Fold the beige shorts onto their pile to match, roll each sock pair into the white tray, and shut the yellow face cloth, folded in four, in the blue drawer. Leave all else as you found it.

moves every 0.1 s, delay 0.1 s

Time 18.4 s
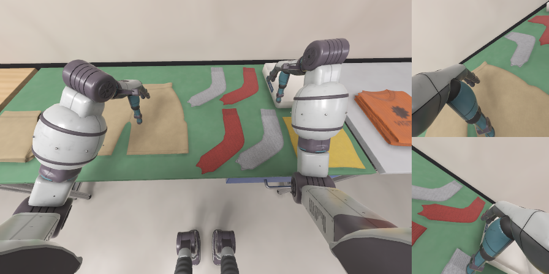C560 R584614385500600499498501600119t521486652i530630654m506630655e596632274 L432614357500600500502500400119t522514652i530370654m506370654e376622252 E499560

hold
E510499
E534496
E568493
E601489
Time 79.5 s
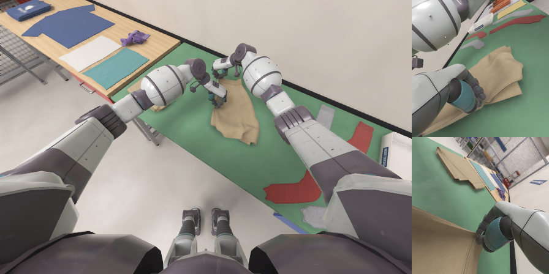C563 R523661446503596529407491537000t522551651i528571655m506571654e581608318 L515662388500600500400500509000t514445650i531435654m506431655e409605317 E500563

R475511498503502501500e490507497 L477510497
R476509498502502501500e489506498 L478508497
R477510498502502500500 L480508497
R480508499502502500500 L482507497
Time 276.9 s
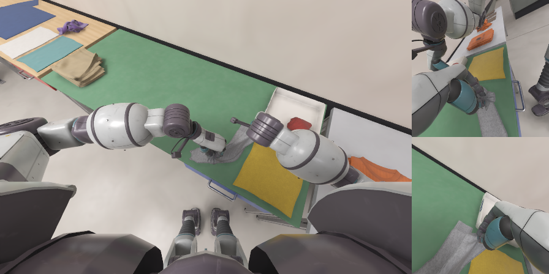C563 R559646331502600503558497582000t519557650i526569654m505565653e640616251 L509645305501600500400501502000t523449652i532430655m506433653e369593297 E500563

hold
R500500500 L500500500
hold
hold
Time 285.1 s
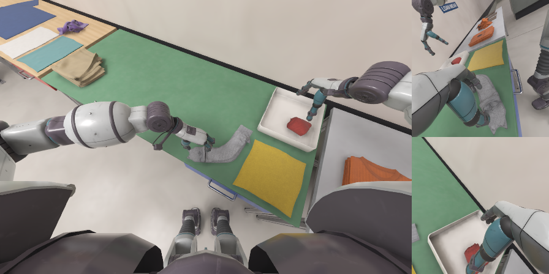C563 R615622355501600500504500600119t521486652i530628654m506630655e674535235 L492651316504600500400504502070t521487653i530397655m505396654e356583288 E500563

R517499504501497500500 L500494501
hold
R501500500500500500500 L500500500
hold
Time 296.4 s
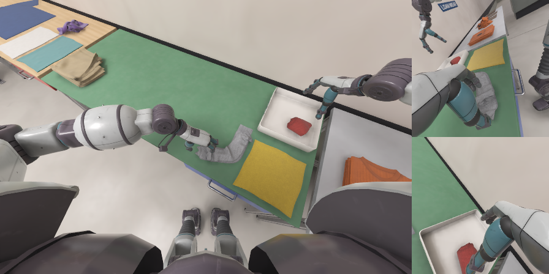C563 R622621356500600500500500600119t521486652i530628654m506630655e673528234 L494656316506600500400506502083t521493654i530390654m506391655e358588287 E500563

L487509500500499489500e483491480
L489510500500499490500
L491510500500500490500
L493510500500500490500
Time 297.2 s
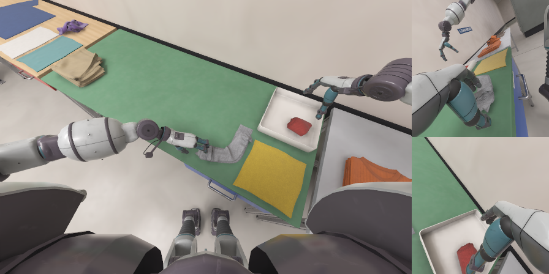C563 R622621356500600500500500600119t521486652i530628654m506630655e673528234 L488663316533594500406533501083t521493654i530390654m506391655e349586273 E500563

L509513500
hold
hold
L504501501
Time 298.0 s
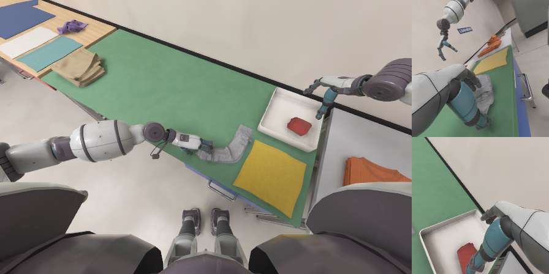C563 R622621356500600500500500600119t521486652i530628654m506630655e673528234 L494667317534594499406534501082t522493653i530390654m506391655e353591276 E500563

L510499503500504500500e509503512
L508501503500504500500
L507502503500504500500t500500501
L505503502500503500500
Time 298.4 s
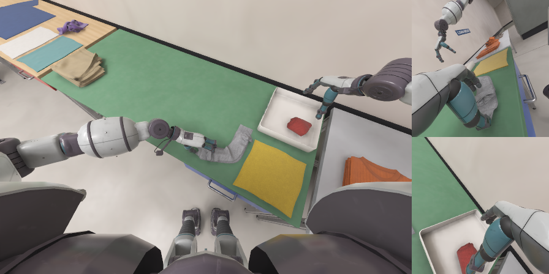C563 R622621356500600500500500600119t521486652i530628654m506630655e673528234 L498666318534594498406534506083t522493653i530390654m506391655e357593280 E500563

L503503501500503500500t500497500i500503500m500502500
L502503500t500496500m500501500
L503502500t500489500i500507501m500503500
L503502500t501479499i500514500m500508499
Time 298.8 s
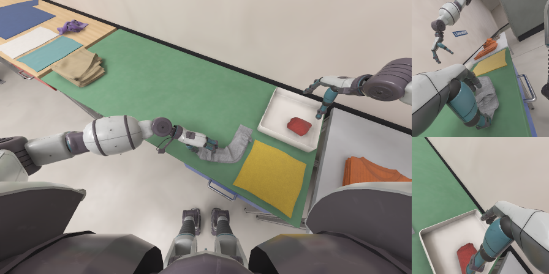C563 R622621356500600500500500600119t521486652i530628654m506630655e673528234 L499668319534594496406534509079t522491653i530393654m506392655e359594282 E500563

L503502500t501476498i500516499m500510499
L503501500t501476496i500517498m500512499
L503501500t499510501i500496500m500503501
L502501499
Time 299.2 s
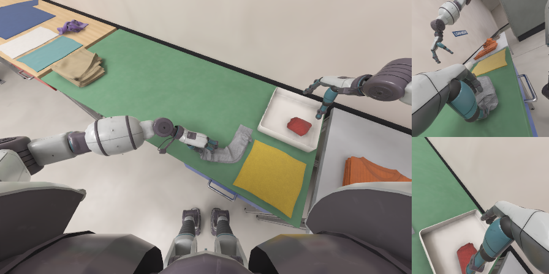C563 R622621356500600500500500600119t521486652i530628654m506630655e673528234 L501668319534594496406534509039t523466651i530410654m506402654e360595282 E500563

L502501499t499512502i500495501m500502501
L503501500t500503500i500500501m500502500
L503502500t500499500i500501500
L503502500t500499500i500501500
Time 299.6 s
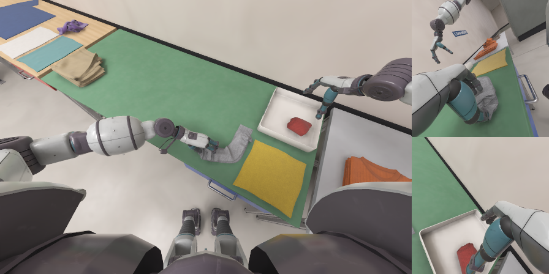C563 R622621356500600500500500600119t521486652i530628654m506630655e673528234 L502668319534594496406534509053t522478653i530404655m506405655e360596283 E500563

L503502500t500494499i500504499m500502499
L503503500t500499500i500502500m500502500
L503503499t500498500i500504500m500505500
L503502499t500498500i500504500
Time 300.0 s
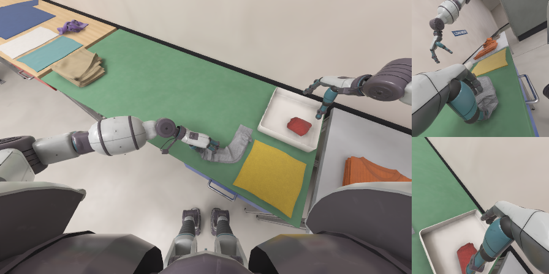C563 R622621356500600500500500600119t521486652i530628654m506630655e673528234 L503669319534594496406534509047t522474653i530407654m506406654e361596284 E500563

L503503499t500498501i500505500m500505500
L503503500t500498501i500505500m500505500
L503503500t500498500i500505500m500505500
L503503499t499497500i500505500m500505500
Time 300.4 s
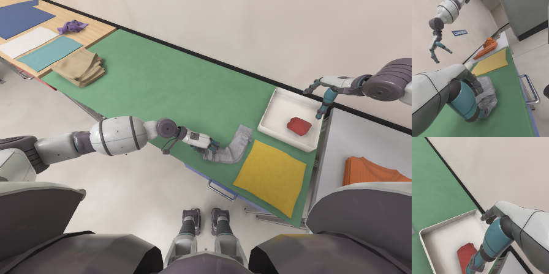C563 R622621356500600500500500600119t521486652i530628654m506630655e673528234 L504669319534594496406534509038t522470653i530412655m506412654e362597284 E500563

L504504499i500505500m500505500
Lt500498501i500505500m500505500
L503503499t500498501i500505500m500505500
L503504499t500498501i500505500m500505500
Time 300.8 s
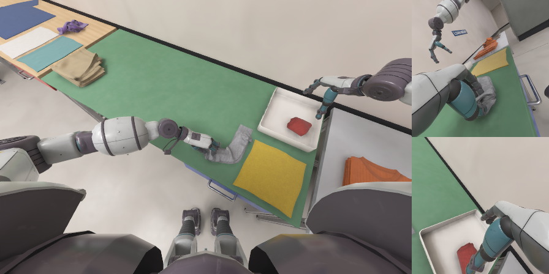C563 R622621356500600500500500600119t521486652i530628654m506630655e673528234 L505670318534594496406534509026t521465653i530419655m506419654e363598285 E500563

L504504499t500497500i500505500m500505500
L503504499t500497500i500504500m500505500
L503504499t500497500i500505500m500505500
L503504499i500505500m500505500
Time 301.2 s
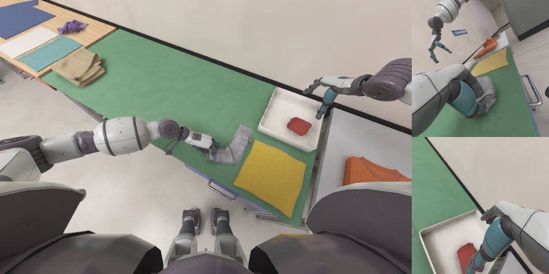C563 R622621356500600500500500600119t521486652i530628654m506630655e673528234 L506670318534594496406534509014t522459653i530425655m506425654e364598285 E500563

L504504499t500499501i500506500m500505500
L505504499t500499501i500506500m500505500
L505504499t500498501i500506500m500505500
Lt500497500i500507499m500506499
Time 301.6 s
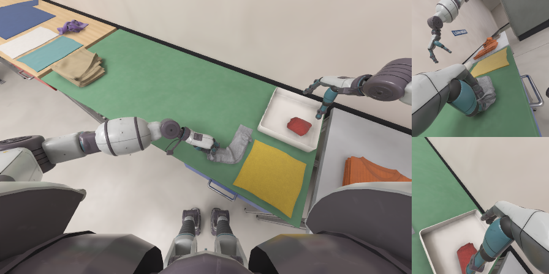C563 R622621356500600500500500600119t521486652i530628654m506630655e673528234 L508671318534594496406534509005t522455653i530430655m506431655e365599286 E500563

Lt500497500i500508498m500506499
Lt500501500i500505499m500506499
L501504499t500494498i499508497m500503498
Lt502481494i499516494m501507496
Lt503469488i499523490m501510494
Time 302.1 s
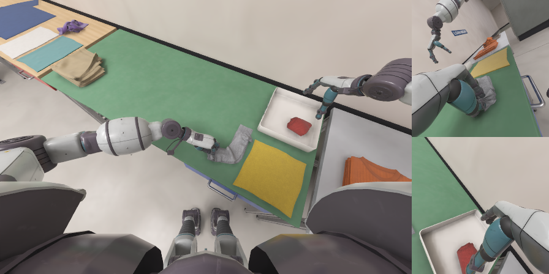C563 R622621356500600500500500600119t521486652i530628654m506630655e673528234 L508671318534594496406534509000t522455653i530434656m505435655e365599286 E500563

Lt504467486i499525489m501512494
hold
Lt505468486i501527488
hold
hold
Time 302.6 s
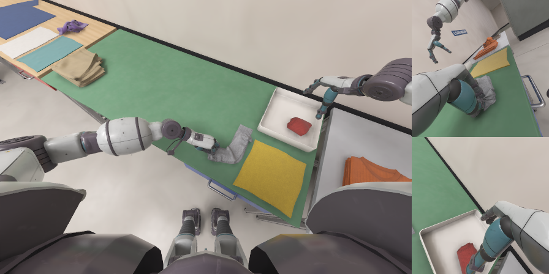C563 R622621356500600500500500600119t521486652i530628654m506630655e673528234 L508671318534594497406534509000t521453653i530434656m505436654e365599286 E500563

Lt504467485
hold
L500501498500500501500
L499499498500500502500
L499497498500499503500e499492506
L498494499500499504500
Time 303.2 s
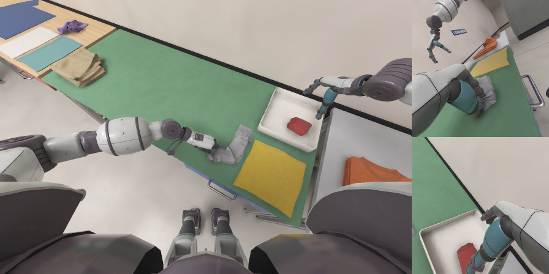C563 R622621356500600500500500600119t521486652i530628654m506630655e673528234 L508671318533594497406533509000t522452653i531434656m505437654e365599286 E500563

L498493498501499505500
L497494497500498506500
L497494497500497506500
L496494499500497506500m501509495
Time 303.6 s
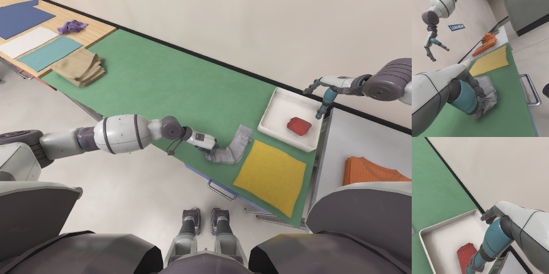C563 R622621356500600500500500600119t521486652i530628654m506630655e673528234 L507668317526597498404526508000t522452653i531434656m506438654e364596289 E500563

L496495498500498507500
L495495498500497507500
L495496498501497506500
L495498498501498506500
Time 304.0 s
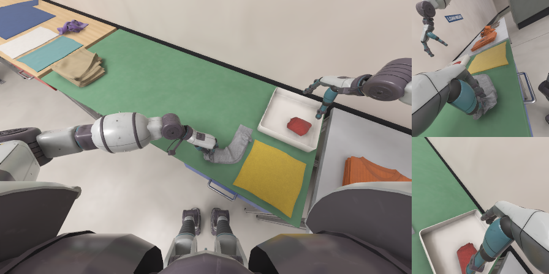C563 R622621356500600500500500600119t521486652i530628654m506630655e673528234 L505666317517599499402517504000t522452653i531434656m505438653e364594290 E500563

L496498498500498505500
L496499499500498504500
L497500499500498503500
hold
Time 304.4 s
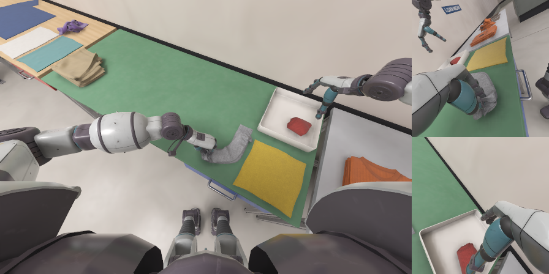C563 R622621356500600500500500600119t521486652i530628654m506630655e673528234 L502665316510599500401510500000t522452653i531434656m505438653e364594290 E500563

hold
hold
L501499499500501503500
L503497499500501506500
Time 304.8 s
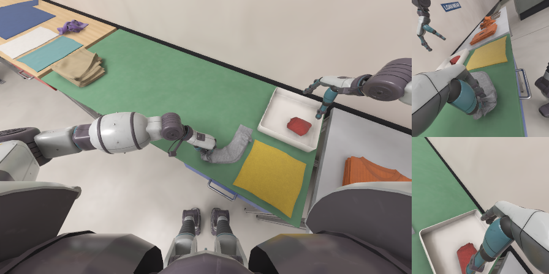C563 R622621356500600500500500600119t521486652i530628654m506630655e673528234 L502665316509600500400509499000t522452653i531434656m505438653e364594290 E500563

L505495500500500509500
L506496501500499510500
L507496501500500511500
L507496501500500512500
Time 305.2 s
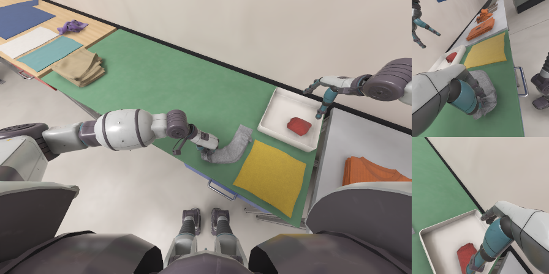C563 R622621356500600500500500600119t521486652i530628654m506630655e673528234 L503664316498600500400498500000t522452653i531434656m505439653e369595295 E500563

L508496501500500513500e527500528
L509497501500500514500
L510498500500499515500
L512499500500499515500
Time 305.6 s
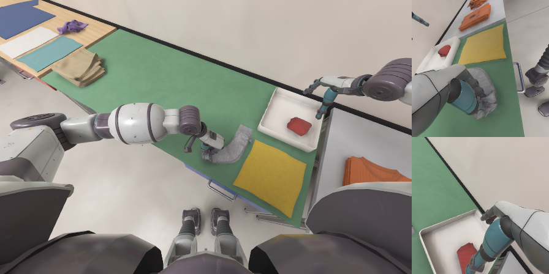C563 R622621356500600500500500600119t521486652i530628654m506630655e673528234 L506662316480598500402480500000t522452653i531434656m505439653e379596305 E500563

L513499501500499514500
L513500500499499515500
L513500500499499515500
L513501500500499515500
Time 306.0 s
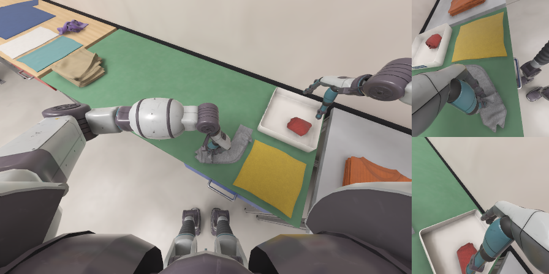C563 R622621356500600500500500600119t521486652i530628654m506630655e673528234 L510662316460592499408460498000t522452653i531434656m505439653e394597316 E500563

L513502501500499514500
L513502501500499513500
L512503500500500513500
L512505500500500512500
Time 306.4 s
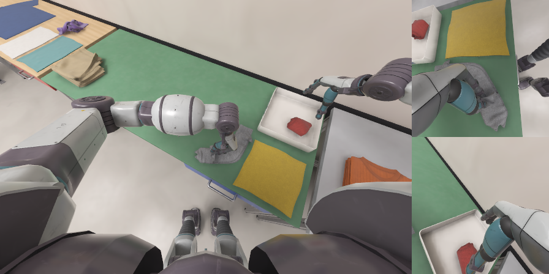C563 R622621356500600500500500600119t521486652i530628654m506630655e673528234 L514662316443582498418443497000t522452653i531434656m505439653e411597323 E500563

L511507500500500511500
L511508500500500511500
L510508500499500510500
L509507501500500509500
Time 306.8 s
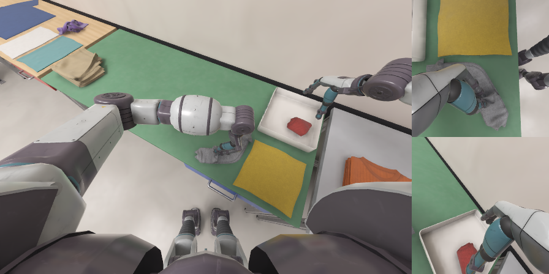C563 R622621356500600500500500600119t521486652i530628654m506630655e673528234 L518665316430571497429430497000t522452653i531434656m505439653e426598327 E500563

L507507500500501508500
L507506500500501506500e520498503
L504504500500500503500
L502501500
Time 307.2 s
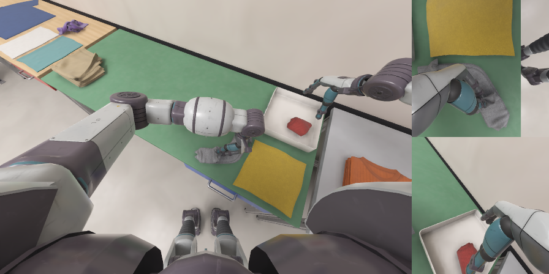C563 R622621356500600500500500600119t521486652i530628654m506630655e673528234 L521667316422562497438422498000t522452653i531434656m505439653e436598329 E500563

hold
hold
L497500500
L495501500
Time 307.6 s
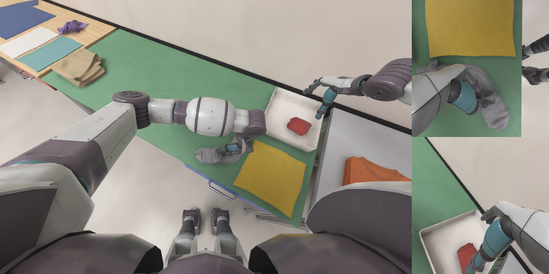C563 R622621356500600500500500600119t521486652i530628654m506630655e673528234 L522667316421562497438421498000t522452653i531434656m505439653e437598329 E500563

L492501500
L491501500
L490501500
L491500499
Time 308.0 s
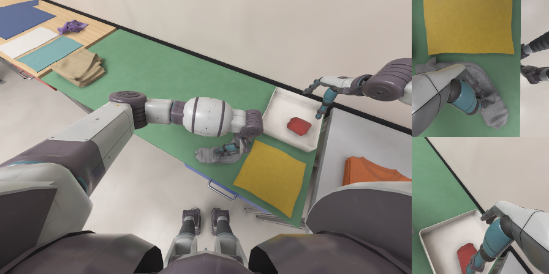C563 R622621356500600500500500600119t521486652i530628654m506630655e673528234 L519668317421562497438421498000t522452653i531434656m505439653e434598329 E500563

L492500499
L494500500t504468486
L496500500t503476490i498518492m501503497
L498499500t501493497i499503497m501494500
